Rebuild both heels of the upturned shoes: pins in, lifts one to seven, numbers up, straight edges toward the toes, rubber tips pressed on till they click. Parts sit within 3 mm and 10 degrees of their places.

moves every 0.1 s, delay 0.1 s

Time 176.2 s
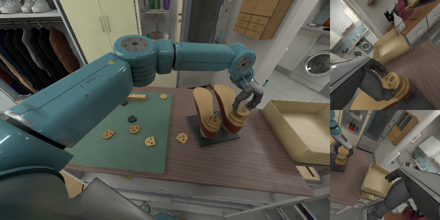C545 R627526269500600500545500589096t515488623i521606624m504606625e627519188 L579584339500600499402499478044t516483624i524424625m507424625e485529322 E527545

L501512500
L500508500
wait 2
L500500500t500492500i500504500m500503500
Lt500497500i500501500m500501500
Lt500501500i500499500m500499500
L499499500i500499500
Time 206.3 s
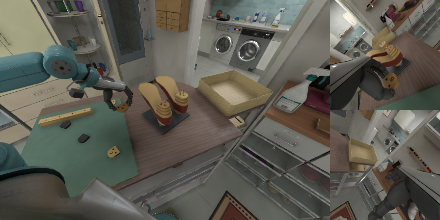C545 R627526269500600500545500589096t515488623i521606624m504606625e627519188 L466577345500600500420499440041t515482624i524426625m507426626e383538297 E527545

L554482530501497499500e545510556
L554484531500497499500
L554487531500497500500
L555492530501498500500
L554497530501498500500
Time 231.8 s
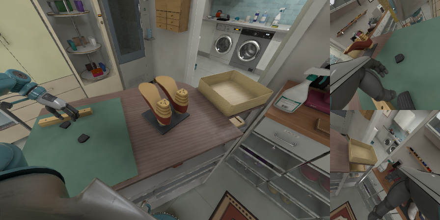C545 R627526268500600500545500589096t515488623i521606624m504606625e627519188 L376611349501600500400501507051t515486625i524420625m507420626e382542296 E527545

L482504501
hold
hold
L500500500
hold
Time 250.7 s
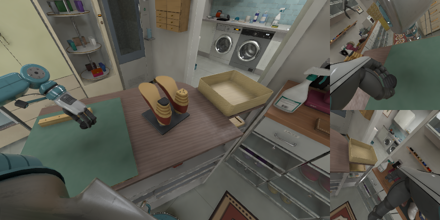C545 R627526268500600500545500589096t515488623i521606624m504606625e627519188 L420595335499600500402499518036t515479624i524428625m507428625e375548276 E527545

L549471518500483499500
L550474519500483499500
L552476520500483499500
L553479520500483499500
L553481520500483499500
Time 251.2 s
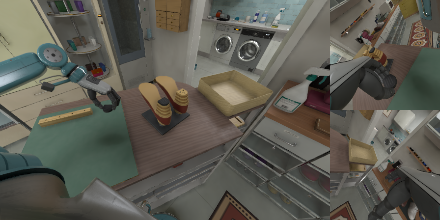C545 R627526269500600500545500589096t515488623i521606624m504606625e627519188 L447582345499600500401499487036t515479624i524428625m507428625e379542290 E527545

L554482520500483499500
L554484520501483500500t502490499i499505499
L555485521501483500500
L555487521500483499500e534478536
L555489521500483499500e539475535
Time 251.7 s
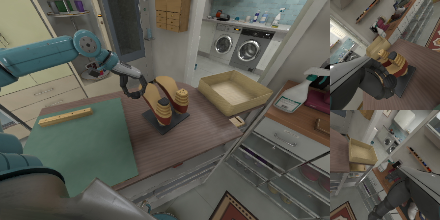C545 R627526268500600500545500589096t515488623i521606624m504606625e627519188 L479573356500600499411499455036t516479625i524428625m507428625e393531309 E527545

L555491522501483500500
L555496522501483500500
L554501521501484500500
L546507518501488500500
L536512514501493500500
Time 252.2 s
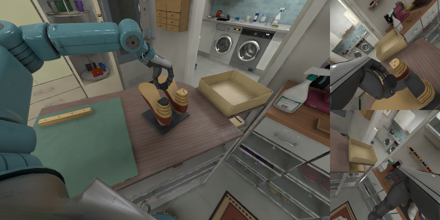C545 R626526268500600500545500589096t515488623i521606624m504606625e627519188 L506572366499600500425499434036t516479625i524428625m507428625e417521324 E527545

L522513510500496499500
L512510506
L504506503
L501502501501500500500e502497500
hold
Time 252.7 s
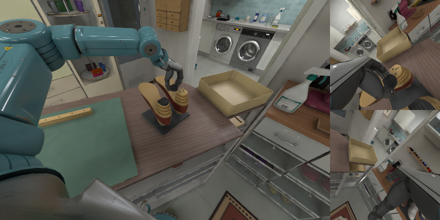C545 R627526268500600500545500589096t515488623i521606624m504606625e627519188 L511576369500600500426500432036t516479625i524428625m507428625e424522327 E527545

hold
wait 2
Lt500490498
hold
hold
L504500500
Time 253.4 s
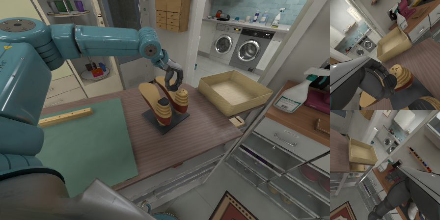C545 R627526269500600500545500589096t515488623i521606624m504606625e627519188 L511576369500600500426500432036t516479624i524428625m507428625e424521327 E527545

L510501500500501500500
L519501500501503499500
L525502500501504499500
L522503501501503499500
L516505500500502499500
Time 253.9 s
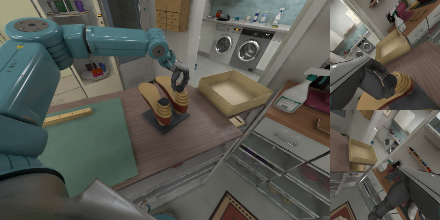C545 R627526269500600500545500589096t515488623i521606624m504606625e627519188 L520577369501600501424501436036t516479624i524428625m507428625e432522329 E527545

L508506500
L503507500501501500500
L501507500
L500505500
L500503500
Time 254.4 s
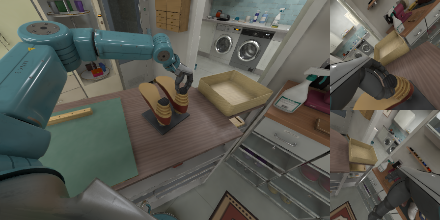C545 R627526269500600500545500589096t515488623i521606624m504606625e627519188 L522580369501600502423502437037t516480624i524428625m507428625e434524330 E527545

hold
hold
L499501500499500500500t500495499i500503499m500502499
L499500500t501500500i500500501m500501500
Lt500501500i500499500m500499500
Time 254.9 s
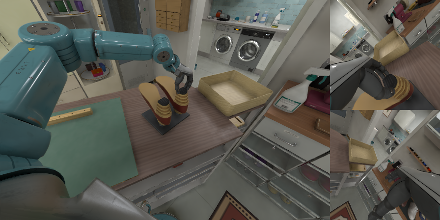C545 R627526269500600500545500589096t515488623i521606624m504606625e627519188 L522580369502600501423502437039t516481624i524427626m507427625e434524330 E527545

Lt500502500i500499500m500499500
L499497500t500502500i500498500m500498500
L500493500t500503500i500498500m500498500
L500491500500500501500t500502500i500498500m500498500
L501493500499500502500
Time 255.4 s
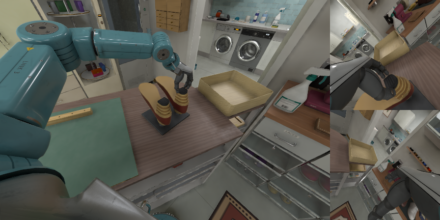C545 R627526269500600500545500589096t515488623i521606624m504606625e627519188 L522578369501600501423501437044t516483624i524424626m507424625e434523330 E527545

L501496500
Lt499500500
hold
L499500501
hold
hold
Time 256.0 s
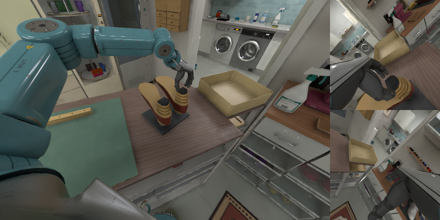C545 R627526269500600500545500589096t515488623i521606624m504606625e627519188 L522577369500600500423500437045t515484624i524424626m507424625e435522330 E527545

hold
Lt500495500i500506500m500505500
hold
Lt500495500i500506500m500505500
Lt500496500i500506500m500505500
Lt500496500i500506500m500505500
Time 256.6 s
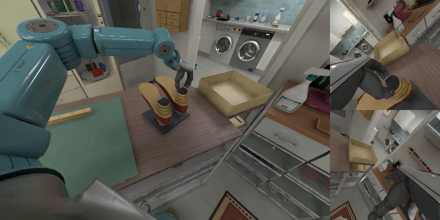C545 R627526269500600500545500589096t515488623i521606624m504606625e627519188 L522577369500600500423500437032t515478624i524431626m507430625e435522330 E527545

Lt500496500i500506500m500505500
Lt500495500i500506500m500505500
Lt500495500i500506500m500505500
Lt500495500i500506500m500505500
Lt500495500i500506500m500505500
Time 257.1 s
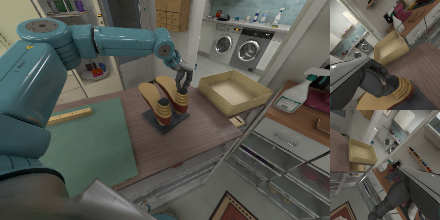C545 R627526269500600500545500589096t515488623i521606624m504606625e627519188 L522577369500600500423500437015t515471625i524442626m507439625e435522330 E527545

Lt500495500i499506500m500505500
Lt500495500i499507500m500505500
Lt500495500m500505500
Lt500495500m500505500
Lt500495500i500502499m500505500
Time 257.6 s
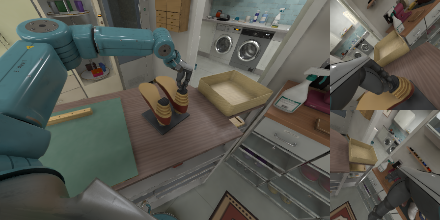C545 R627526269500600500545500589096t515488623i521606624m504606625e627519188 L522577369500600500423500437000t516463625i523449626m507447626e435522330 E527545

Lt500495500
L502501501t500495500
L505502504t500496499i500502500m499502499e508498501
L506506505t500491496i499505498m499505497
L504510503t500492497i499505498m499505498
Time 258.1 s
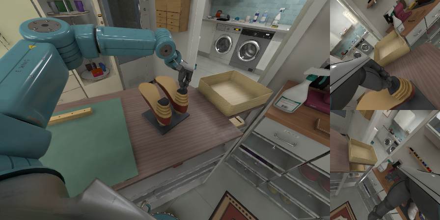C545 R627526269500600500545500589096t515488623i521606624m504606625e627519188 L524578370500600500423500437000t515459624i524450625m506450625e437522330 E527545

L500513501t500497499i499501499m500502499
L499517501t501492498i499503499m500503499
L499519502t502486495i498506498m500506497
Lt502485494i498507497
hold
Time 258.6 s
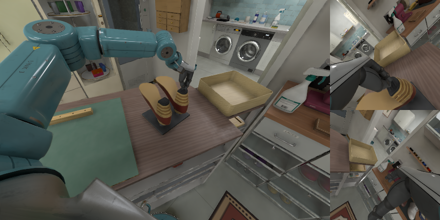C545 R627526269500600500545500589096t515488623i521606624m504606625e627520189 L524579371501600500422501437000t515458624i524451625m507451625e437523331 E527545

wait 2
L500512501t502486495
L500505500
L496501497
L492499493
L491502492
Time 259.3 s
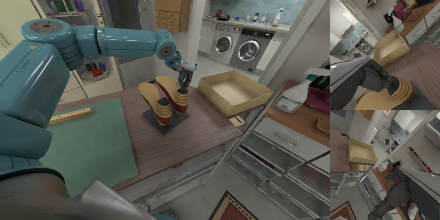C545 R627526268500600500545500589096t515488623i521606624m504606625e627519188 L522578368500600500423500437000t515457624i524451625m507451625e435522330 E527545

L493508494
L496513498
L497517499
L497518499
hold
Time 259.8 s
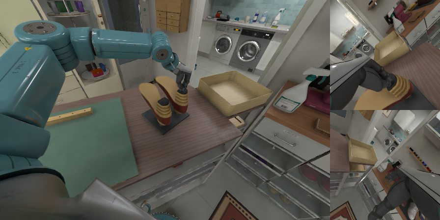C545 R627526269500600500545500589096t515488623i521606624m504606625e627519189 L521579368502600501423502437000t515457623i524451625m507451625e433523330 E527545

hold
Re500500501 L497515499t501492497i499503499m499502498e501501500
L497512499t500510501i502487502m501485502
L498506499t500532502i501468502m501468502
L498499499t500538501i501465501m500467501
L500494500t500534500i500464500m500472500
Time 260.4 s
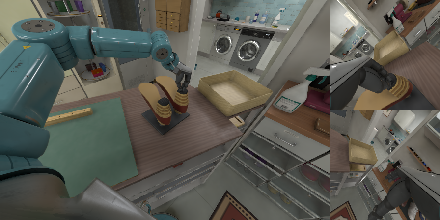C545 R627526268500600500545500589096t515488623i521606624m504606625e627519189 L521578367500600500423500437040t515481626i525428627m507425626e433522330 E527545

L500488500t500515499i499474496m498478497
L498477494i499492499m499492499
L494470487i499501500m499500500
L489466480t500499500i500505501m500504501e486482491
L487466474
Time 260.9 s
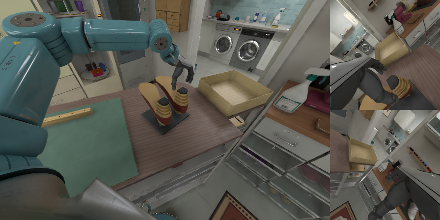C545 R627526268500600500545500589096t515488623i521606624m504606625e627519188 L519568364500600500423500437073t515496624i524409625m506409625e429516327 E527545

L487468473
L489473476
L492481484
L495489491
L498494496
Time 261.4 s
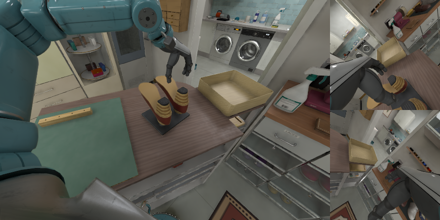C545 R626525268500600500545500589096t515488623i521606624m504606625e627519188 L513553352500600500423500437070t515495624i524410625m506411625e422511323 E527545

hold
hold
L500501500
hold
hold
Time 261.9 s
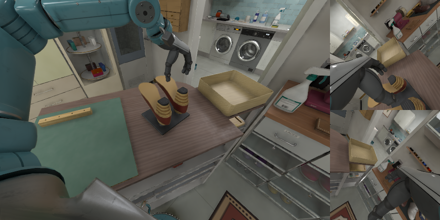C545 R626525268500600500545500589096t515488623i521606624m504606625e627519188 L513552351500600500423500437070t515495624i524410625m506411625e422511323 E527545

hold
hold
hold
hold
hold
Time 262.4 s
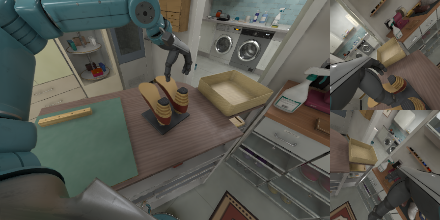C545 R627525268500600500545500589096t515488623i521606624m504606625e627519188 L513553352500600500423500437070t515495624i524410625m506411625e422511323 E527545

done
